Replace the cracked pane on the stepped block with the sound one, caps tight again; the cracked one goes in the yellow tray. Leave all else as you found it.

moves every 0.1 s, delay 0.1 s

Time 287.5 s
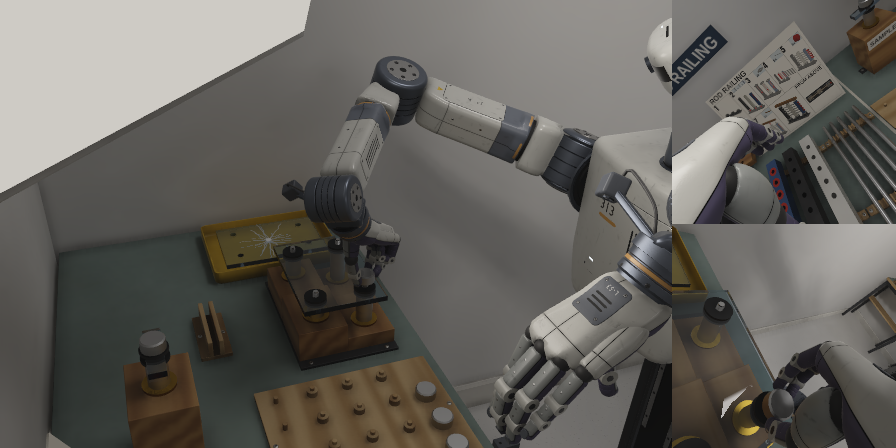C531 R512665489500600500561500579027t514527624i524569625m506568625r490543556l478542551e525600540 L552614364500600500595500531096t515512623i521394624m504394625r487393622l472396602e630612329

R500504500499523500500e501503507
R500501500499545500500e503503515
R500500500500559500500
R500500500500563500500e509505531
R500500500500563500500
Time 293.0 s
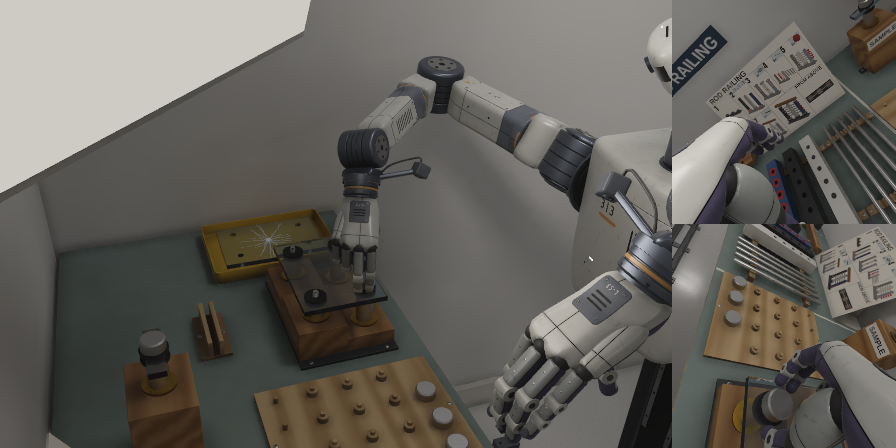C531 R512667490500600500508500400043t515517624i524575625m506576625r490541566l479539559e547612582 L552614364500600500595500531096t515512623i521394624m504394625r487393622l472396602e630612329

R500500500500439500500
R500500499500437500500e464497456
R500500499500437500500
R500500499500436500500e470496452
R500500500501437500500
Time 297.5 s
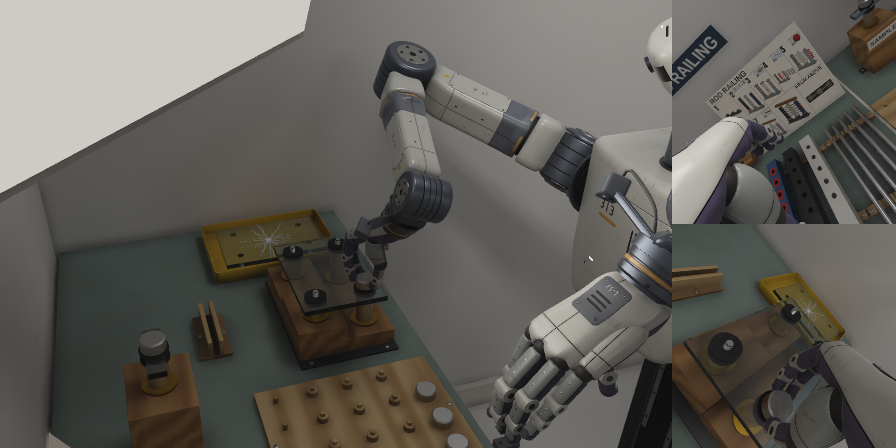C531 R512667489500600500452500588026t515525624i524567625m506566624r490542556l479541551e529591543 L552614364500600500595500531096t515512623i521394624m504394625r487393622l472396602e630612329

R500499500500520500500t500499500i500501500m500501500r500499500l500499500
R500500501500486500500t500497500i500503500m499503500r500499500l500499500e503497505
R500500501500458500500t500495500i500505500m500505500
R500500500500441500500t500494500i500507500m500507500r500499502l501499502e513496534
R501499500500437500500t500495500r500499506l501499505
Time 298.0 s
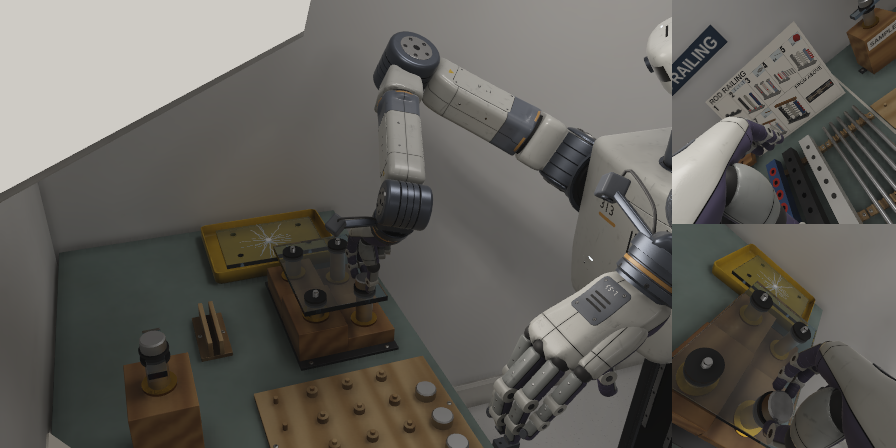C531 R512667490500600500448500585035t515521624i524571625m506571625r490541556l478541551e531589546 L552614364500600500595500531096t515512623i521394624m504394625r487393622l472396602e630612329

R500499500500437500500t500497500r500499505e521506553
R500500501500437500500t500499500l500499503
R501501500499438500500r500500502l500500502
R501500500499439500500r500500502e533539563
R500500500499443500500r500500502l500500502
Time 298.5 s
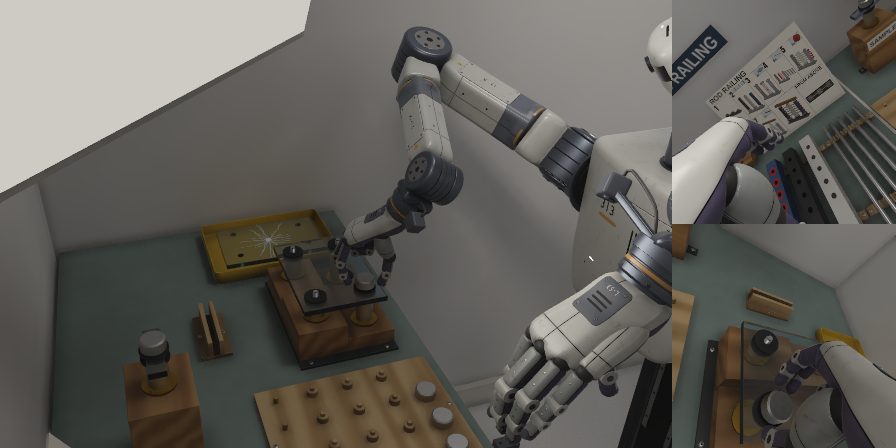C531 R512667489501600500400501499043t515517624i524575625m506575625r490540562l478539556e543598573 L552614364500600500595500531096t515512623i521394624m504394625r487393622l472396602e630612329

R499500501499447501500r500500502
R499500500499451500500r500500502l500500502e525520529
R500500500500454500500r500500502
R499499500499456500500r500500502l501500501
R499500500499456500500e503516507
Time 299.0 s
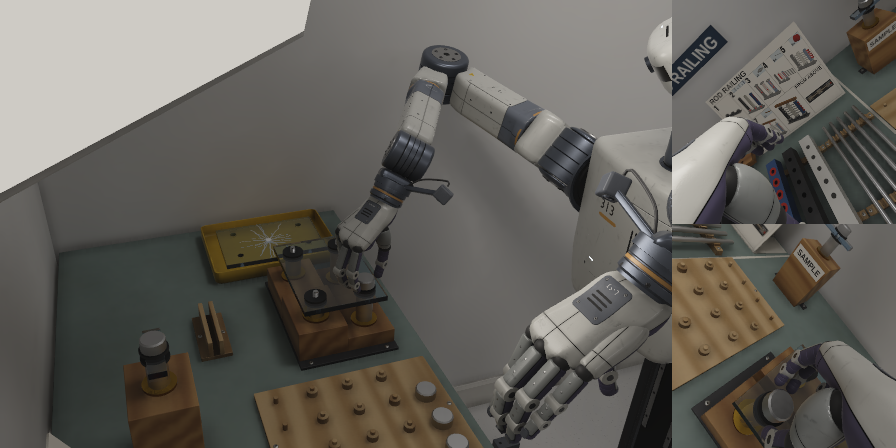C531 R512667489500600501434501425043t515517624i524575625m506575625r490540565l478539559e553608586 L552614364500600500595500531096t515512623i521394624m504394625r487393622l472396602e630612329

R499500500499456500500
R499500500499455500500
R499500500500452500500
R500500500500448500500
R501500500500443500500
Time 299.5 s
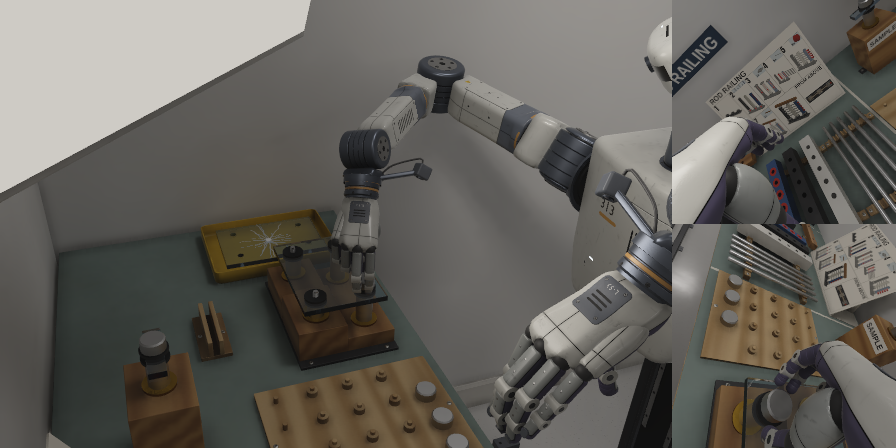C531 R512667490500600501512501401043t515517624i524575625m506575625r490540566l479539559e547612583 L552614364500600500595500531096t515512623i521394624m504394625r487393622l472396602e630612329

R500500500499439500500e466499464
R500500499499437500500
R500500499500437500500e466496454
R500501499501436501500
R500500500501437501500e473495452
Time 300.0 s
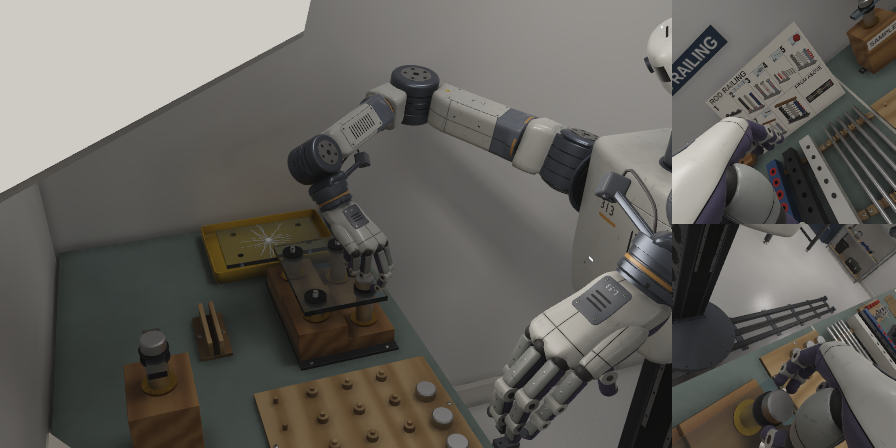C531 R512667490500600499586499449043t515517624i524575625m506575625r490540566l479539559e532612563 L552614364500600500595500531096t515512623i521394624m504394625r487393622l472396602e630612329

R500501500501437501500
R500500500501436500500e483491457
R500501500501436501500t500509500i500491500m501492500e489478459
R499500501501437501500t500503500i499499500m501500500e495471466
R500499501501445501500i500499500m500499500
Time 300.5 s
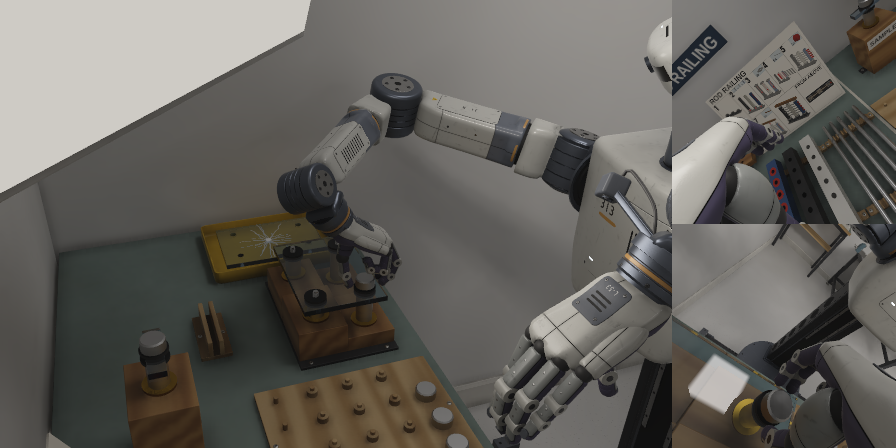C531 R512667489500600499582501558033t515522624i524570625m506571625r490540566l479539559e525605544 L552614364500600500595500531096t515512623i521394624m504394625r487393622l472396602e630612329

R500499501501467500500t500504500i500495500m500496500
Rt500504500i500496500m500496500
Ri500495500m500496500
R500500500500500500500t500499500i500497500m500496500
R500500500500501500500t501505499m500498500r500500499
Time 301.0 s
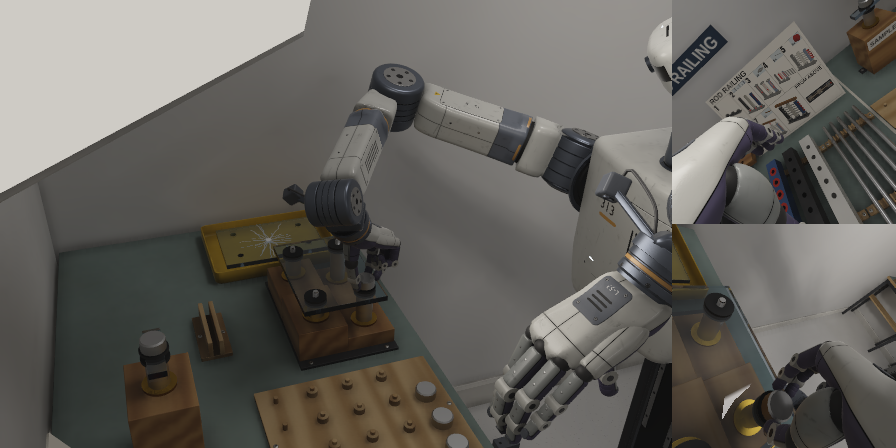C531 R512667490500600500562500579030t514523624i524568625m506569625r490540566l479539559e524604541 L552614364500600500595500531096t515512623i521394624m504394625r487393622l472396602e630612329

R500500500500518500500t501512498i499495499m500496499r500500497l500500498e501499503
R500501500500541500500t502519495i498493497m500494497
R500501500500557500500i498493498r500500497l501500497e506503521
R500500501500563500500t502517495i499490497m500492497r500500497
R500499501500563500500t502517496r500500497l501501498e513503536
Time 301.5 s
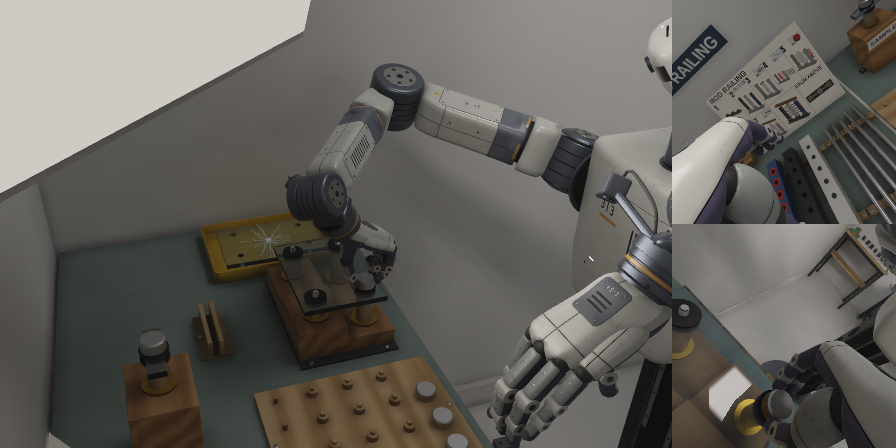C531 R512667489500600500593500537026t514526624i524567625m506568624r490540563l479539557e526605548 L552614364500600500595500531096t515512623i521394624m504394625r487393622l472396602e630613329

R501500500500563500500r500500497l500500498
R501500500499562500500t503517496i498491498r500500497l500500498e523501546
R500500500499563501500
R500500500499563500500t504517495r500501497l500501498e532501548
R500500500500563500500
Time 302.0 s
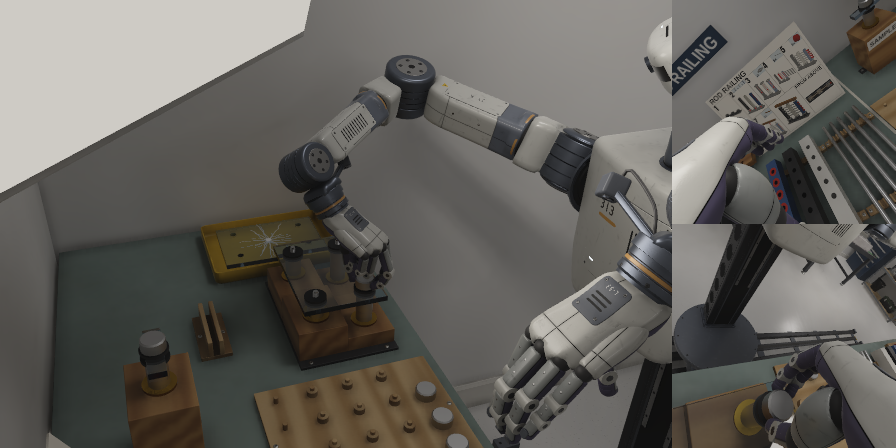C531 R512667490500600500578500438026t514526624i524566625m507567624r490540559l479540554e537606569 L552614364500600500595500531096t515512623i521394624m504394625r487393622l472396602e630612329

R500500500500560500500
R500500500500558500500t503517496m499492498r499501499l500501498e534499535
R500500500499553501500
R500500500499547501500
R500500500499541500500r500502499e517493512
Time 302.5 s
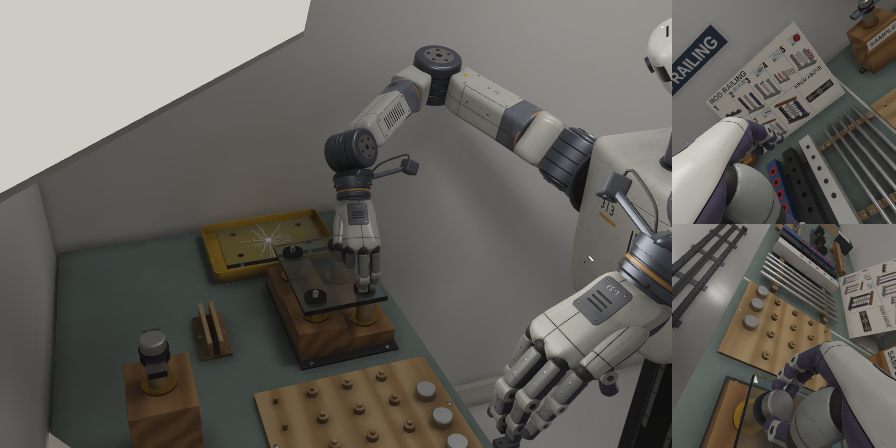C531 R512667490500600500494500400026t515526624i524567625m506567625r490541557l478541551e551606584 L552614364500600500595500531096t515512623i521394624m504394625r487393622l472396602e630612329

R500500500500539499500e510495506
R500500500501539499500e504502504
R500500500501540500500e498509501
R500500500500541500500e492511497
R500500500500546500500e483511489
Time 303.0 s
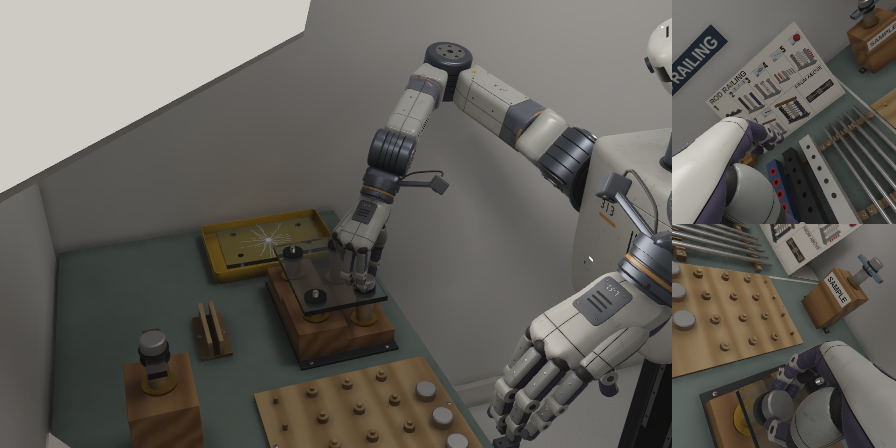C531 R512667490500600500430500429026t515526624i524567625m506567625r490543556l478541551e553607586 L552614364500600500595500531096t515512623i521394624m504394625r487393622l472396602e630612329

R499500500500550500500e474507479
R499500500500556500500
R499500500500560500500
R500500499500562500500e460476442
R499500500501563500500e463476437
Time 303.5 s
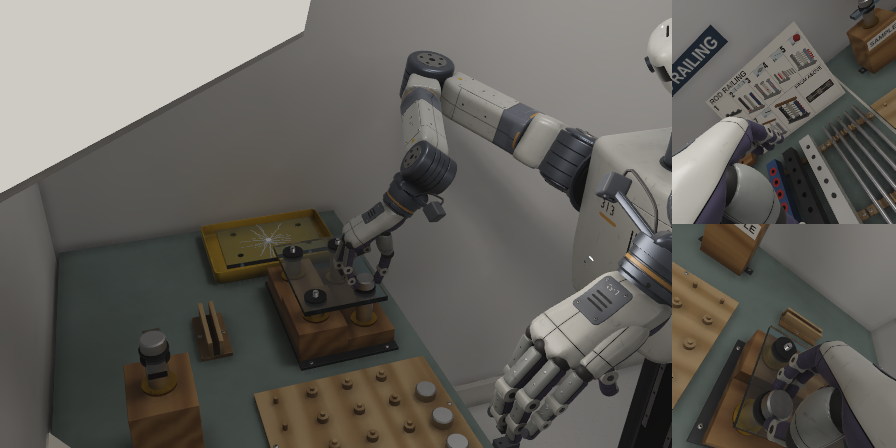C531 R512667490500600499400500501026t515526624i524567625m506567625r490543556l478541551e538604570 L552614364500600500595500531096t515512623i521394624m504394625r487393622l472396602e630612329

R499500500501564499500e470478438
R500500500501564499500e479474441
R500500500500564499500e489470446
R500500501501562499500t502515496i499492498m500494498e495471453
R500500500500546500500t501506499i499497499m500497499
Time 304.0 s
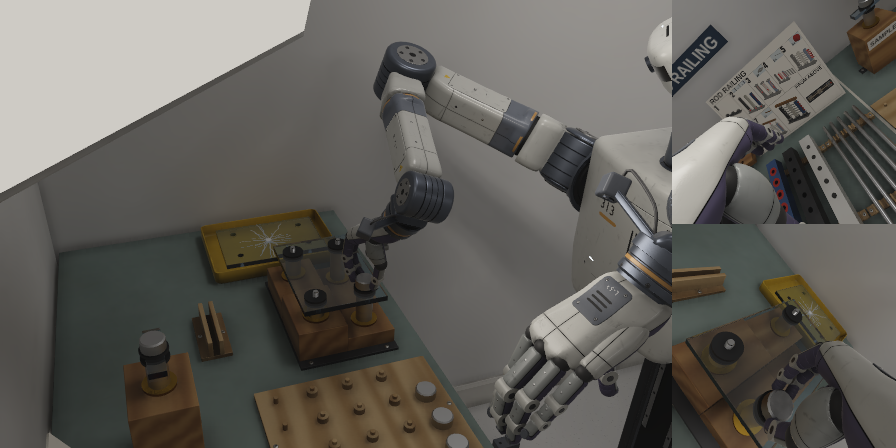C531 R512667489500600499451501587026t515526624i524566625m506567625r490543556l478541551e529592543 L552614364500600500595500531096t515512623i521394624m504394625r487393622l472396602e630612329

R500500500500523500500t500499500i500501500m500501500
R500500501500489500500t500497500i500503500m500503500e503496504
R500500501500461499500t500495500i500504500m500504500
R500500500500443500500t500493500i500508500m500509500r500499504l500500502e513495532
R500500500500438500500t500493500m500506500l500499503
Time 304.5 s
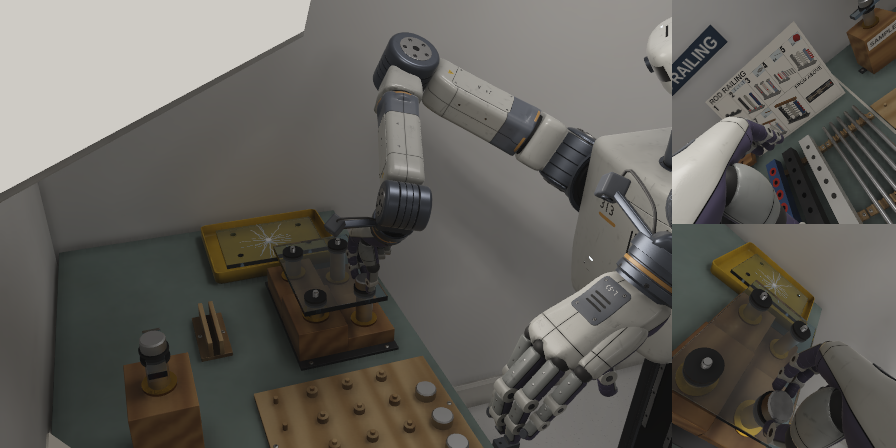C531 R512667490500600500450500587034t515521625i524570625m506571625r490543556l478541551e531589546 L552614364500600500595500531096t515512623i521394624m504394625r487393622l472396602e630612329

R500500500500436500500t500497500r500498507l501498506e521505552
R501500501500437500500l500499503
R501500500499438500500r500500503
R501500500499439500500r500500502l500500502e532538564
R500500500499442501500r500500502
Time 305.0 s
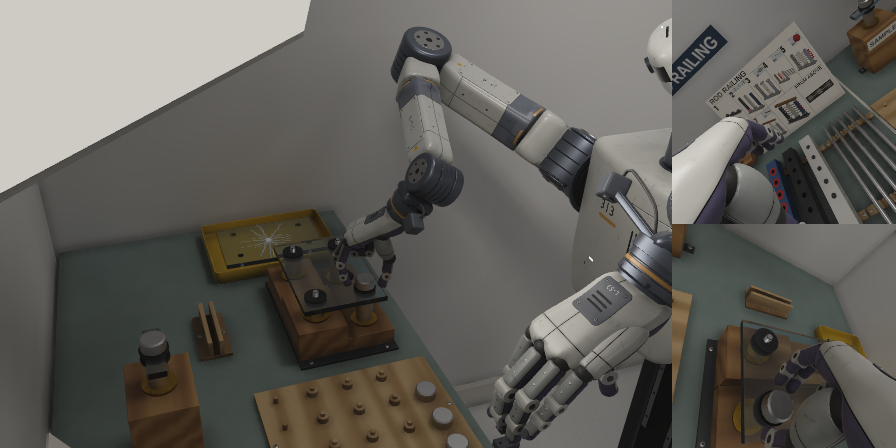C531 R512667489501600500400501500044t515517625i524576625m506576625r490541563l478540556e543598573 L552614364500600500595500531096t515512623i521394624m504394625r487393622l472396602e630612329

R499500501499446501500i499500500
R499500501499450500500r500500502l500500502
R499500500499453500500r500499501
R499500500499455500500
R499499500499456500500l501500501e503512505
